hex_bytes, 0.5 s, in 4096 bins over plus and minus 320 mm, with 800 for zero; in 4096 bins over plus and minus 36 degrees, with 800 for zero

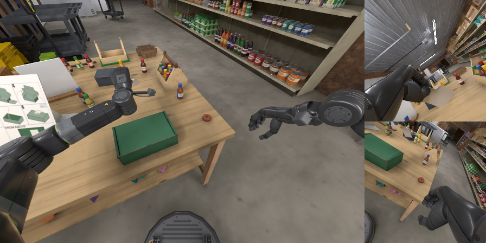R 281 400 306, -16 98 -7, -43 0 90, 30, tips 15 24 124, 21 69 125, 4 69 125, -12 70 122, -27 72 109. L -263 342 583, -27 58 77, 19 82 -54, 0, tips 15 -41 124, 22 -51 126, 4 -52 125, -13 -49 121, -28 -50 110. Base. Head 0 46. Camera 1382, 0 75 67, 100 0 0

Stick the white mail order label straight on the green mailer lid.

7FC801801800800800AF28008008008008008008008008008008008008008008009857DF82F7F68FC8B5FFF8008008008008008008008008008008008008008008007E17B7931800800
